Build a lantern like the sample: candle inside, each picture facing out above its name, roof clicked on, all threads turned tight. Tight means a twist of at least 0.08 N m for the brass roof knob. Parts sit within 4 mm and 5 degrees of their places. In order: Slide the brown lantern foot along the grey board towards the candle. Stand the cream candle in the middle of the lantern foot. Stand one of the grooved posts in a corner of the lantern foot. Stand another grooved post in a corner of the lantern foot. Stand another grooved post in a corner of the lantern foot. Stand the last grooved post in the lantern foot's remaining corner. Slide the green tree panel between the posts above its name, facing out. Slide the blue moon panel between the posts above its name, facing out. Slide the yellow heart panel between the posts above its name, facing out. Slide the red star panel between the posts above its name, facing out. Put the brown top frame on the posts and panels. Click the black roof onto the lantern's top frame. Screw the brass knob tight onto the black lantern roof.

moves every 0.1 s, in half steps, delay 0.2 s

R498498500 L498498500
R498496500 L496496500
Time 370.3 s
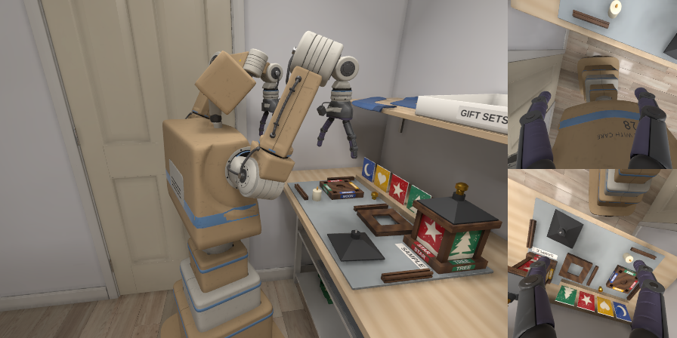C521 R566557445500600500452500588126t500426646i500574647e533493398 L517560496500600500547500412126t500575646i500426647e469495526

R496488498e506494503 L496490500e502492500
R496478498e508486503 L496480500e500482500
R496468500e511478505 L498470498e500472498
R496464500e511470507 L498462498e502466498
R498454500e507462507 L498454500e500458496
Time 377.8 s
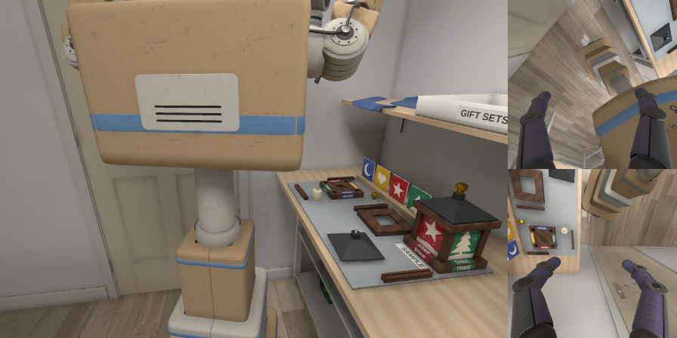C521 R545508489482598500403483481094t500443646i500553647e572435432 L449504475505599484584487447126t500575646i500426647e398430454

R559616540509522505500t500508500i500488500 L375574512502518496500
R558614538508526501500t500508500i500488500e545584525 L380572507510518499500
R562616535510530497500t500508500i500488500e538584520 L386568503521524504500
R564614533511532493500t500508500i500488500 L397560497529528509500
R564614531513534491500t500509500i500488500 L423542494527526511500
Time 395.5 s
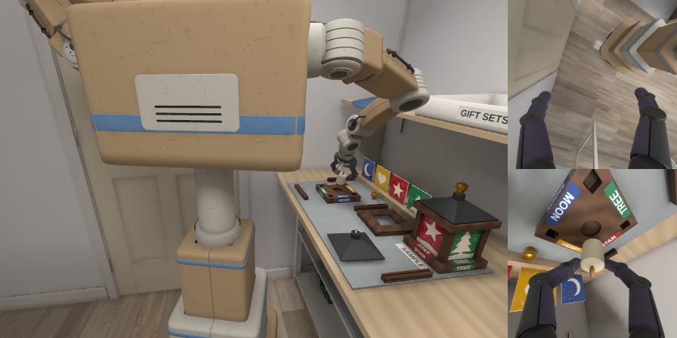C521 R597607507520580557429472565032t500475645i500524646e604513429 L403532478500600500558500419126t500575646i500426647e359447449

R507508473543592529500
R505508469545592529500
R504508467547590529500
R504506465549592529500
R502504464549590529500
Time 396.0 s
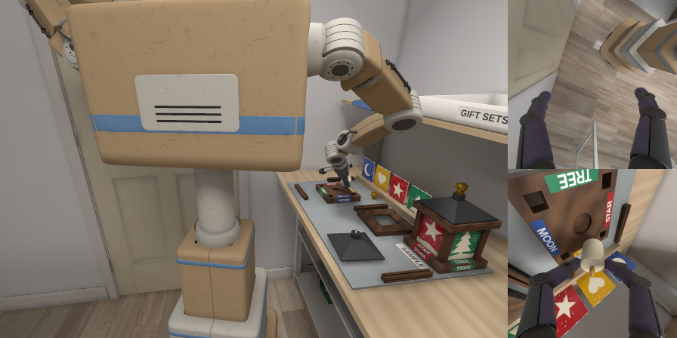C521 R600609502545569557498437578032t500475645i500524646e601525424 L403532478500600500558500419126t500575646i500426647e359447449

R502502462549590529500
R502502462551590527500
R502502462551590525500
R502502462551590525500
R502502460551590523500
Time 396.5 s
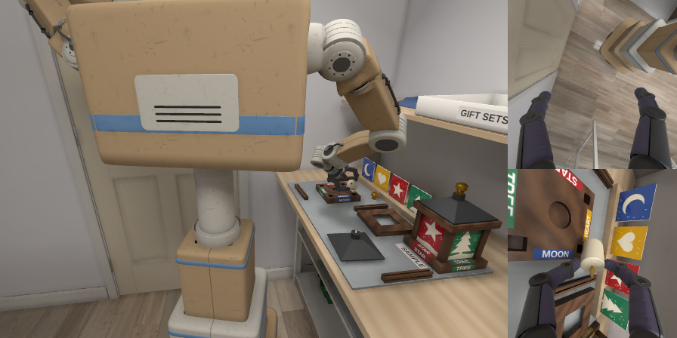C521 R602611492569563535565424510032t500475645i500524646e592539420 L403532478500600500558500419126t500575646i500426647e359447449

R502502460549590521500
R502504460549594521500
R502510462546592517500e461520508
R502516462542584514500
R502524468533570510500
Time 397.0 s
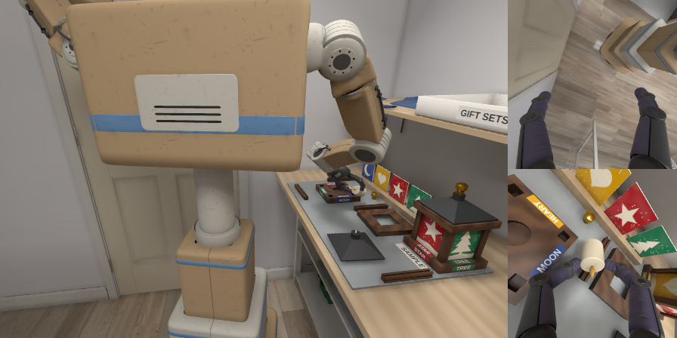C521 R602613481571570504551452428032t500475645i500524646e581547420 L403532478500600500558500419126t500575646i500426647e359447449

R501530474523552508500
R500528486513528505500
R499520494506510501500
R500510498502502500500e481504508
hold
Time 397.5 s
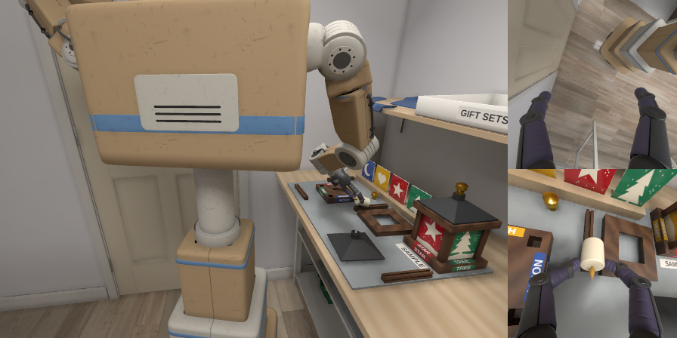C521 R602620474563576488513474404032t500475645i500524646e573551421 L403532478500600500558500419126t500575646i500426647e359447449

hold
hold
hold
hold
R502498498
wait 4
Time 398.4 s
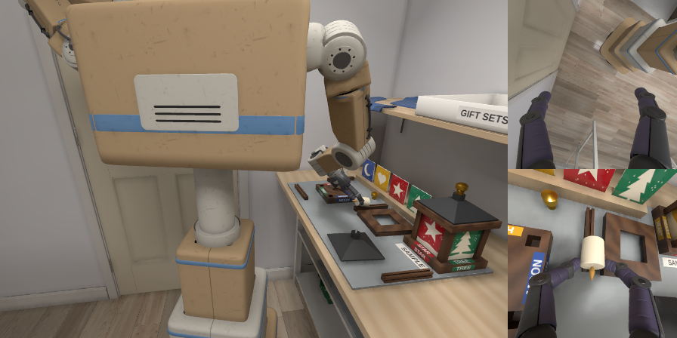C521 R602621475564576488513474404032t500476645i500524646e571552422 L403532478500600500558500419126t500575646i500426647e359447449

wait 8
R502506498
R502516498
R500526498
R498530498
R500530498e467504514
R500516498t500508498i500487496e475502513
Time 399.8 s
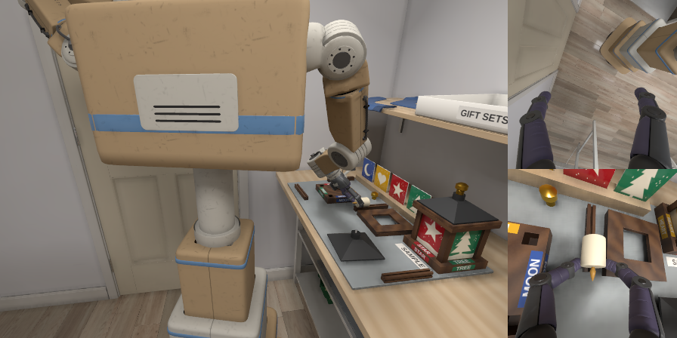C521 R603624475564576488512474404029t500478645i500524646e568552423 L403532478500600500558500419126t500575646i500426647e359447449

R500508498t500501501i500497501
Rt500502501i500494500
Rt500498501i500500501
Ri500500502
hold
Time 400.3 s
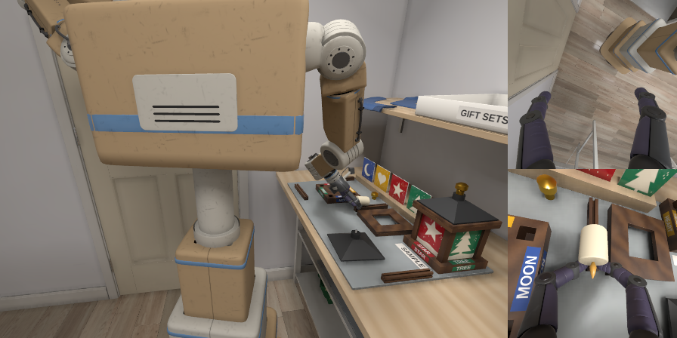C521 R602627475564576487512474404011t500486644i500514643e564553425 L402533478500600500558500419126t500575646i500426647e359447449

Rt500498501i500499501
hold
Rt500497502
R502496496i500499500
R502494498t500497502
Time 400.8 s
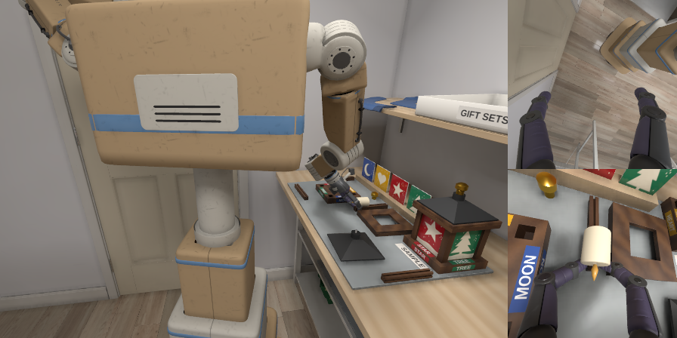C521 R602628475564576488512474404016t500484644i500517645e564553424 L403532478500600500558500419126t500575646i500426647e359447449

R502494498
R502494498t500499501i500500501
Rt500498500i500501500
hold
R500496498t500497500i500503500
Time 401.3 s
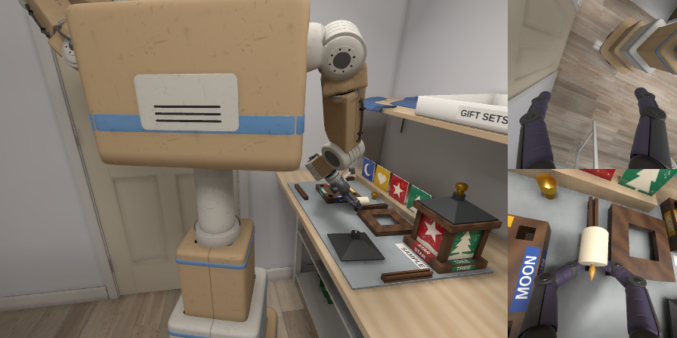C521 R603627475564576488513474404019t500482646i500517646e564553424 L403532478500600500558500419126t500575646i500426647e359447449

Ri500503501
hold
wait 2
Rt500504500i500495500
hold
Rt500504501i500495500
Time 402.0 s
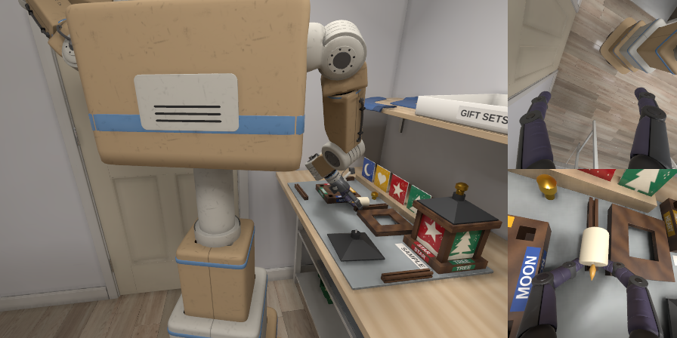C521 R603627475564576488513474404024t500479646i500520647e564553424 L403532478500600500558500419126t500575646i500426647e359447449

Rt500504501i500495500
Rt500504499i500493498
Rt500513493i500479490
Rt500522488i500467481
Rt500525487i500464478
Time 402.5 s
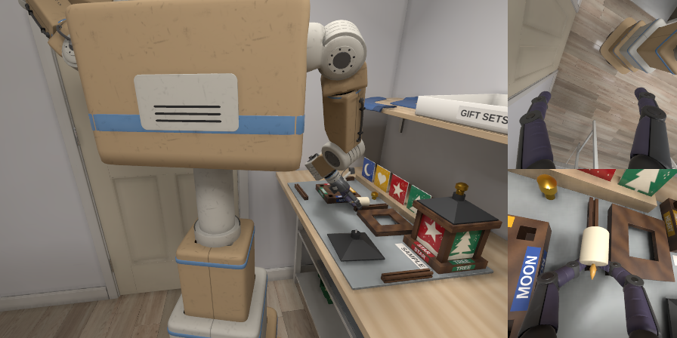C521 R602627475564576488513474404015t500484646i500515647e564553424 L403532478500600500558500419126t500575646i500426647e359447449

hold
hold
hold
R502486498
R500472500500498500500
R501450506494490501500
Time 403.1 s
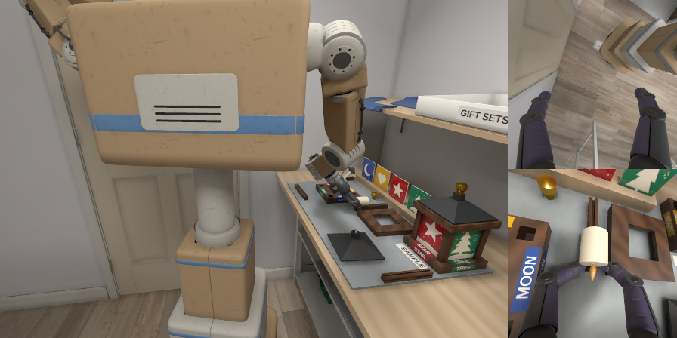C521 R603627475564576488513474404012t500485645i500513646e564553424 L403532478500600500558500419126t500575646i500426647e359447449

R502434514484478502500
R503426530468458502500
R503426544454438501500
R501436550443424498500
R502446552439418497500
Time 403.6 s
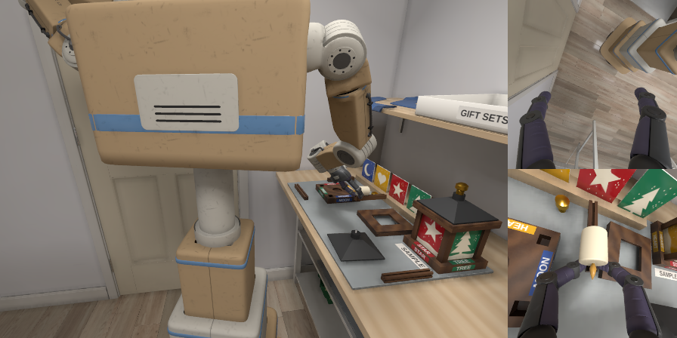C521 R603615478565575490528464411011t500485645i500513646e573550424 L403532478500600500558500419126t500575646i500426647e359447449

R500456552437418495500
R500458552435416493500
R500462552435418491500
R502462554432418489500
R499466550434422487500
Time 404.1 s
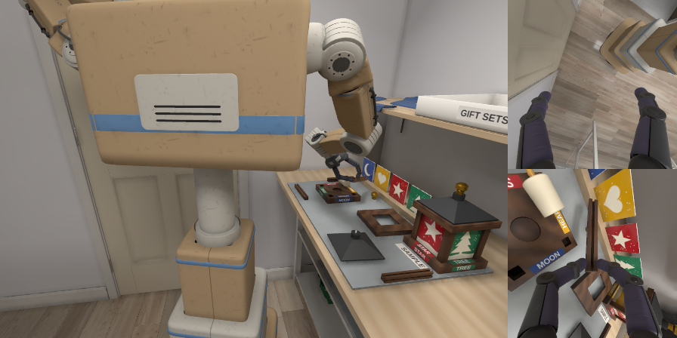C521 R603603491571570498566432469011t500485645i500513646e578543430 L403532478500600500558500419126t500575646i500426647e359447449

R499466550434422485500
R499466550432422483500
R499466550432422483500
R497468549432424481500
R498470551431424479500
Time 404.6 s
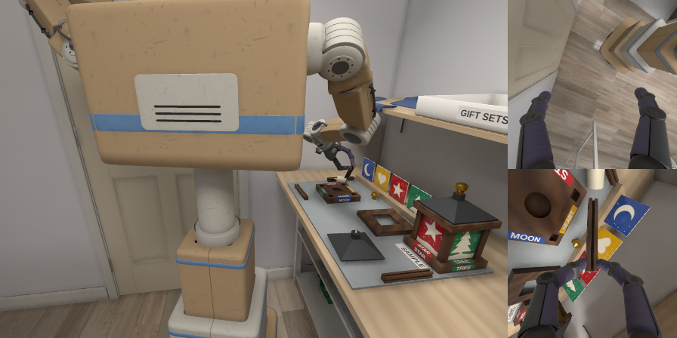C521 R603593507577563513541436565011t500485645i500513646e579537437 L403532478500600500558500419126t500575646i500426647e359447449

R497476549434426481500
R499486544440434482500e492462537
R499502530456450487500e485470532
R500514518471468491500
R499518508486484498500
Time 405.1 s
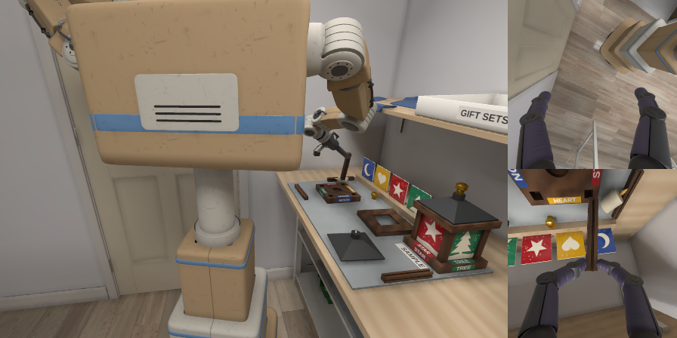C521 R602587520575561527477486596011t500485645i500513646e578529444 L403532478500600500558500419126t500575646i500426647e359447449

R500516500
R500506498500500500500
hold
hold
hold
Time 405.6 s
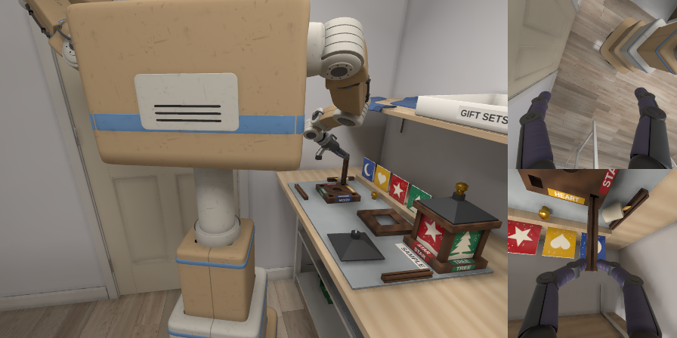C521 R602591523573562530462500593011t500485645i500513646e575527447 L403532478500600500558500419126t500575646i500426647e359447449

hold
hold
R499498494
hold
hold
Rt500525487i500466480
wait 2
R500496498502504500500
R500496498502510500500
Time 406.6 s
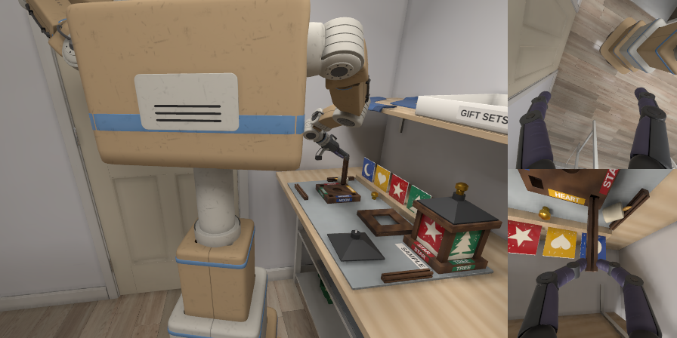C521 R602591523573561529463500593011t500485645i500513646e575527447 L403532478500600500558500419126t500575646i500426647e359447449

R500496498502514500500
R498496498502514500500
hold
hold
hold
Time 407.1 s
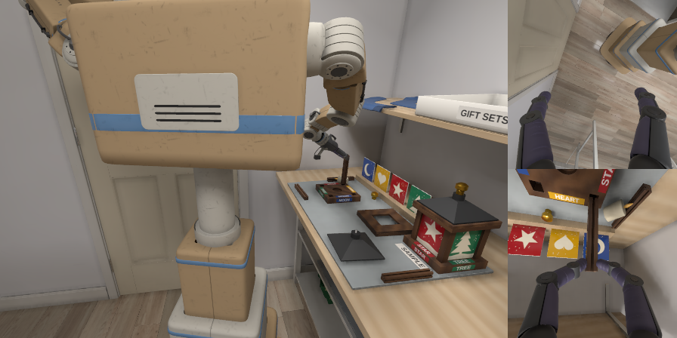C521 R602591523575561524470499596011t500485645i500513646e571527450 L403532478500600500558500419126t500575646i500426647e359447449

hold
R502500496
R502502496
R500504496
R500506496
R500506496
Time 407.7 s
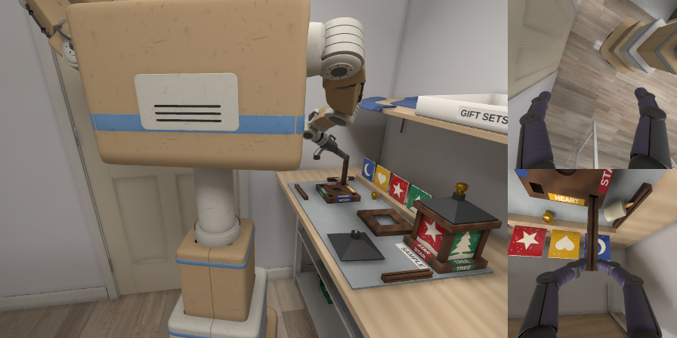C521 R602592523576561523471499596011t500485645i500513646e570527450 L403532478500600500558500419126t500575646i500426647e359447449

R500506496
R500508496
R500508496
R502506496
R500506496
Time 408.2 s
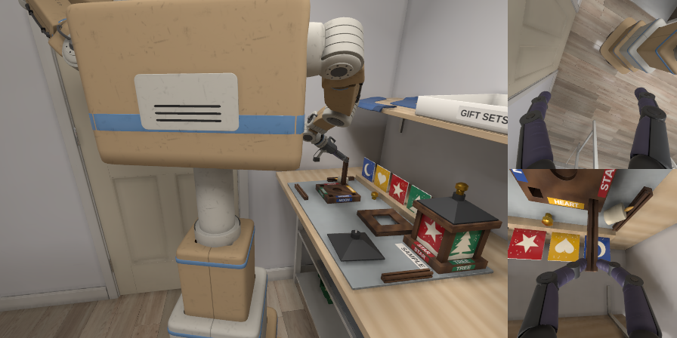C521 R602594523576561523471499596011t500485645i500513646e568527451 L403532478500600500558500419126t500575646i500426647e359447449

R500508496
R500508496
R502506496
R500504496
R499502494
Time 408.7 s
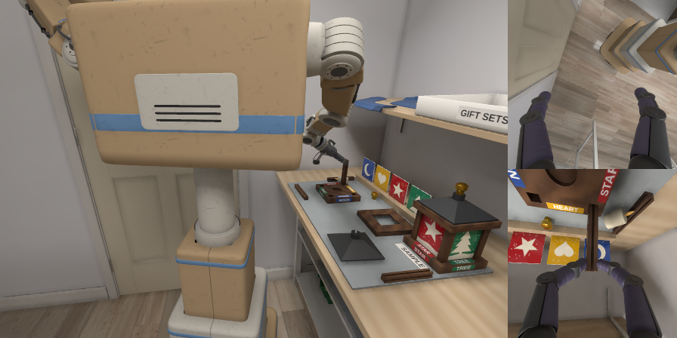C521 R602597524576561523471499596011t500485645i500513646e565528451 L403532478500600500558500419126t500575646i500426647e359447449

R501496494
hold
hold
hold
hold
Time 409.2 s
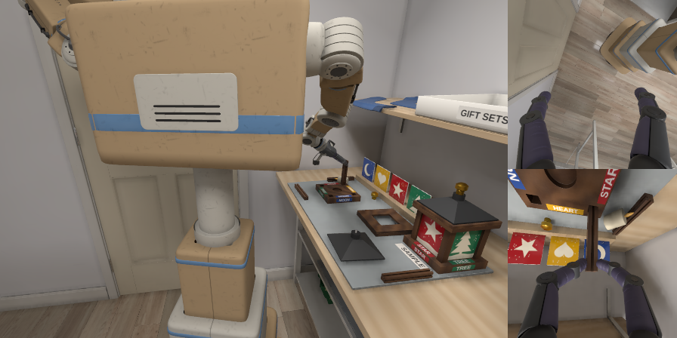C521 R602598523576561523471499596011t500485645i500513646e565528451 L403532478500600500558500419126t500575646i500426647e359447449

hold
Rt500516493i500478490
Rt500503499i500496499
Rt500498500i500501500
Rt500496500i500503500
Ri500503500
hold
Ri500503500
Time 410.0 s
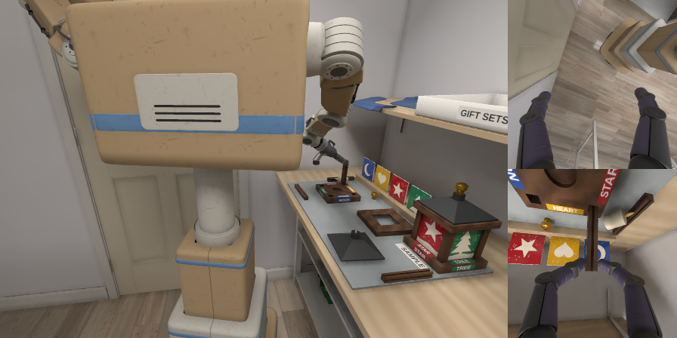C521 R602598524576561523471499596017t500482645i500516646e565528451 L403532478500600500558500419126t500575646i500426647e359447449

Rt500499500
Ri500502500
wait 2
R500486496t500497500i500503500
R500474496500502502500
R497458494502502504500
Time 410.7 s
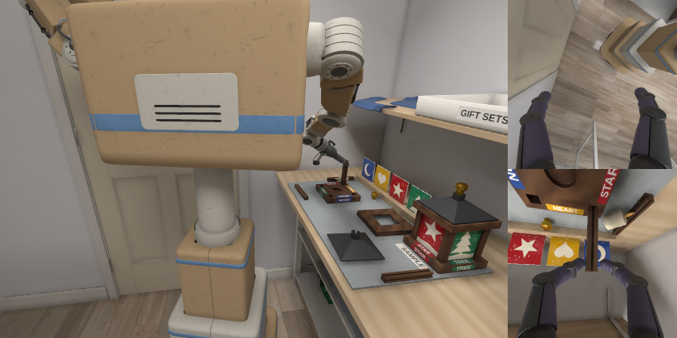C521 R602598523576561523471499596023t500480645i500520646e565528451 L403532478500600500558500419126t500575646i500426647e359447449

R491450491507504507500
R476456486518512520500
R462474482530520537500
R445500476542530552500
R434524469549540563500
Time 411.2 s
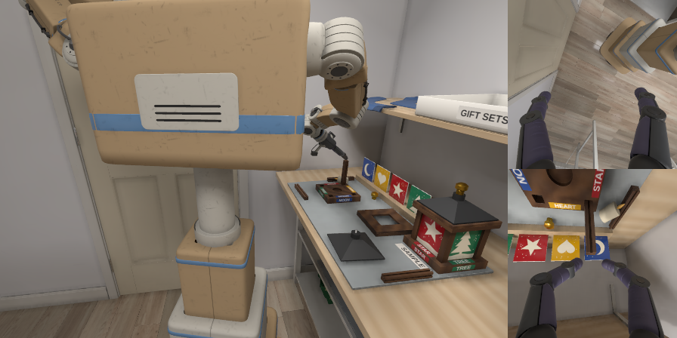C521 R599589523572565524475491597029t500477645i500522646e574528448 L403532478500600500558500419126t500575646i500426647e359447449

R428540466550546571500
R428546464546548573500
R427550462543552576500
R429550459541554576500
R433548457537556576500e436560416
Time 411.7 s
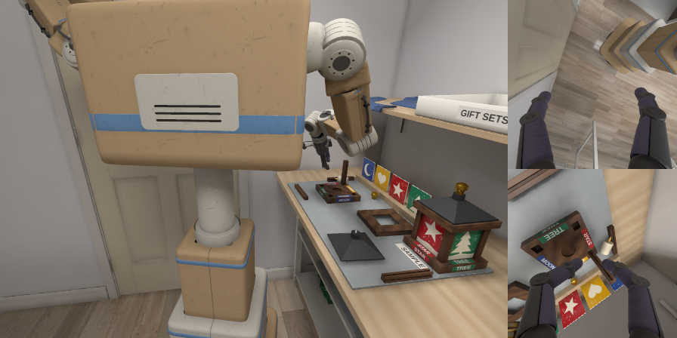C521 R580597515535586537533452582029t500477645i500522646e575545430 L403532478500600500558500419126t500575646i500426647e359447449

R437548455532556575500
R438550452528558575500
R445552454524554568500
R455554461516544557500
R471550471510530539500
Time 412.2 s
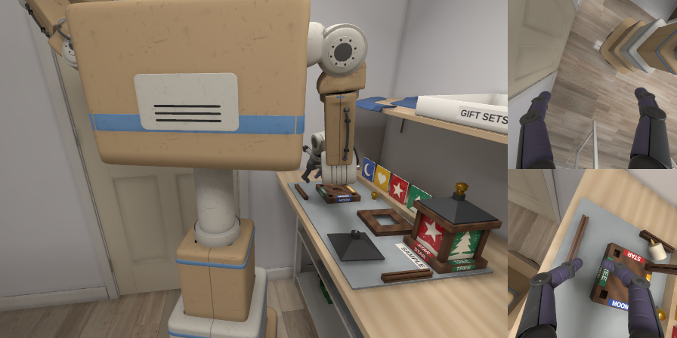C521 R564609505501585552587474542029t500477645i500522646e557560408 L403532478500600500558500419126t500575646i500426647e359447449

R484540484506516521500
R495526492
R500510498
R502500498500500500500
hold
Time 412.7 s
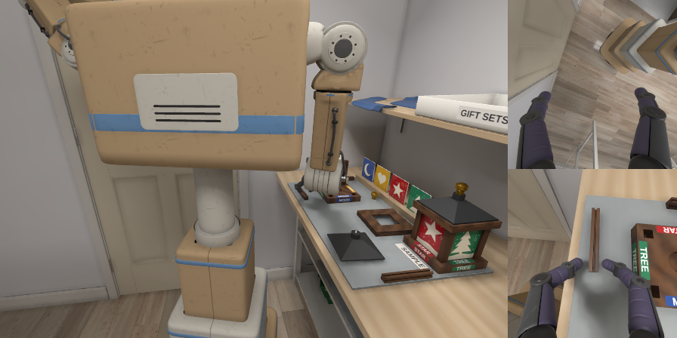C521 R556621499489579561598501518029t500477645i500522646e545562401 L403532478500600500558500419126t500575646i500426647e359447449

hold
hold
hold
R500498500
R500498502
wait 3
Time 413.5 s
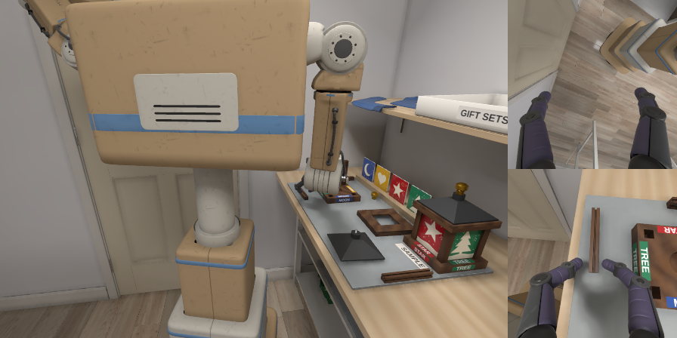C521 R556621500489579561598501518029t500477645i500522646e545562401 L403532478500600500558500419126t500575646i500426647e359447449

R502506498
R502516498
R502526498
R502530498
R502526498
R502516498
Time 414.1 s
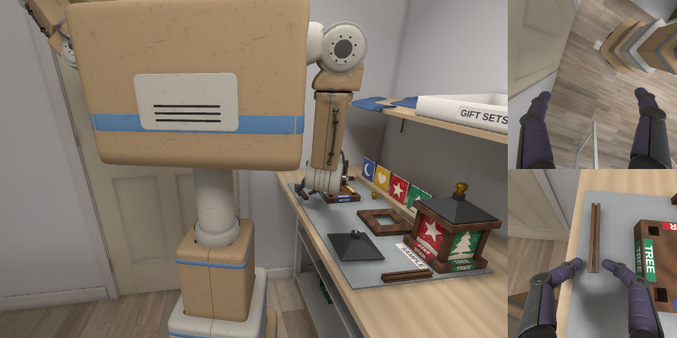C521 R556624500489579561598501518029t500477645i500522646e546562402 L403532478500600500558500419126t500575646i500426647e359447449

hold
Rt500500501
Ri500501501
hold
Rt500505500i500496500
hold
Rt500505500i500495500
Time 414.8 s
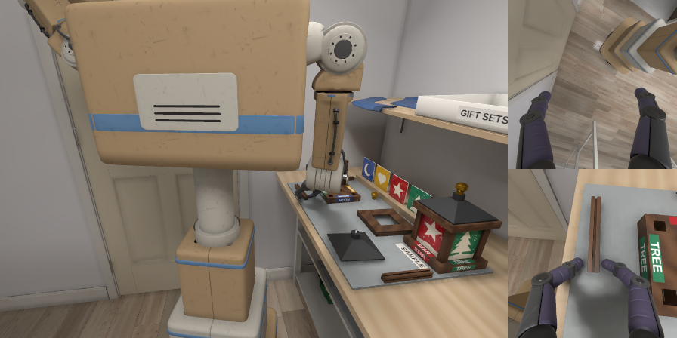C521 R556628500489579561598500518028t500477646i500522646e547562403 L403532478500600500558500419126t500575646i500426647e359447449

Rt500505500i500496500
Rt500505500i500496500
Rt500506500i500495500
R502502498500502498500t500506499
Rt500506498i500493498
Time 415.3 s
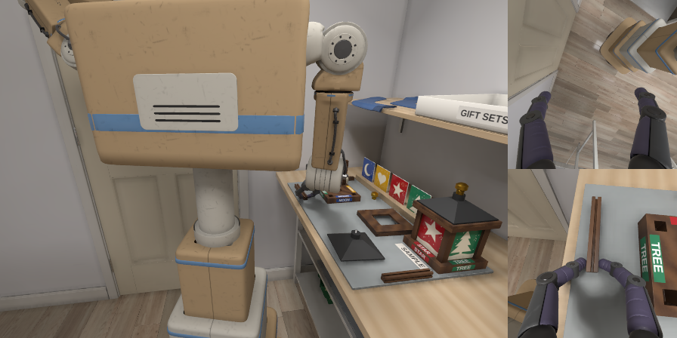C521 R556628500488579561598501518016t500483647i500516647e547562403 L403532478500600500558500419126t500575646i500426647e359447449

Rt500515493i500479490
R504502498t500524487i500466480
Rt500526486i500464478
R504500498500500500500i500464478
hold
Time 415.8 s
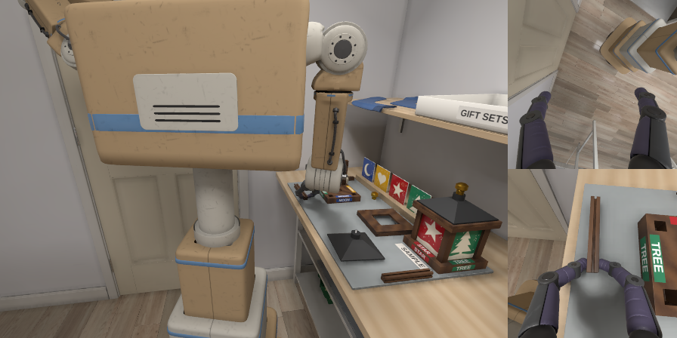C521 R556628500489579561599500517011t500486646i500514646e546562402 L403532478500600500558500419126t500575646i500426647e359447449

hold
R502490496
R504476498500498498500
R504452502503490492500t500522489i500467481
R509434505506480483500t500516493i500475488
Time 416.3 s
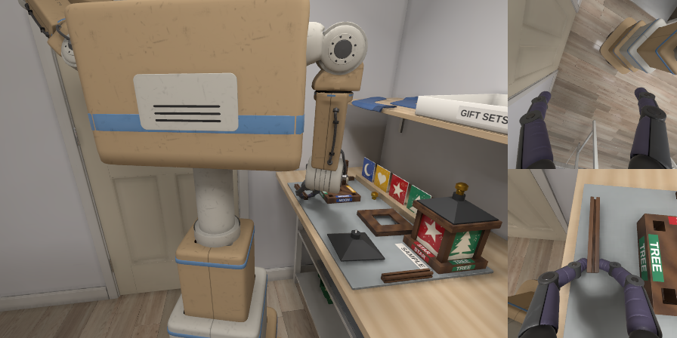C521 R556627500489579561599500517011t500487645i500514646e546562402 L403532478500600500558500419126t500575646i500426647e359447449

R515426508510462467500t500511496i500482493
R524426515513444450500t500512495i500480491
R528436521515432438500t500516493i500477489
R529446523517426434500t500518491i500473486
R528454521519424434500t500521490i500470484
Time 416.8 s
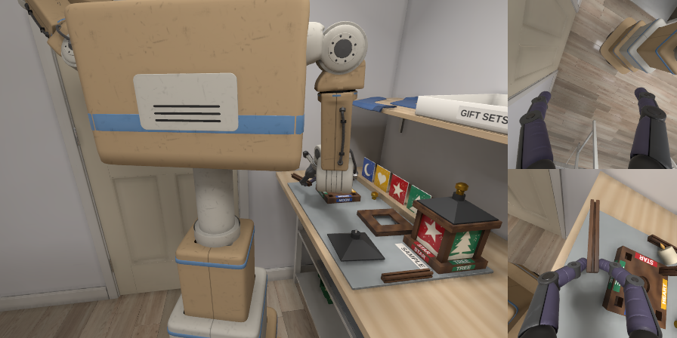C521 R560611503492577564584471546012t500486646i500515646e552562400 L403532478500600500558500419126t500575646i500426647e359447449

R528456521519426432500t500523488i500466480
R528458521516424428500t500525487i500463478
R526460521514426430500
R526460521516426428500
R526462519516428426500i500464478
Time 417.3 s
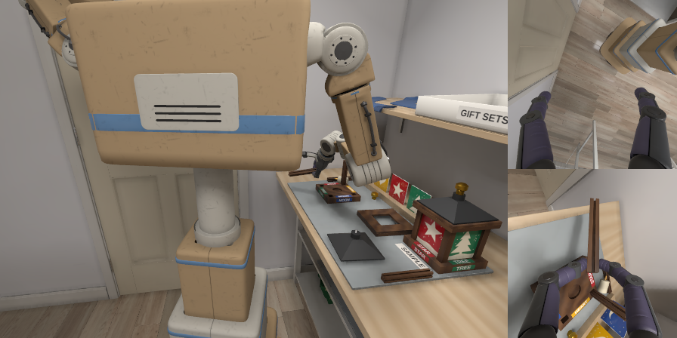C521 R566601508493571570518432571011t500487645i500514646e573556402 L403532478500600500558500419126t500575646i500426647e359447449

R526464517516430426500
R526464517514430426500
R526466517514430424500
R524470517514432426500
R524478515514436430500
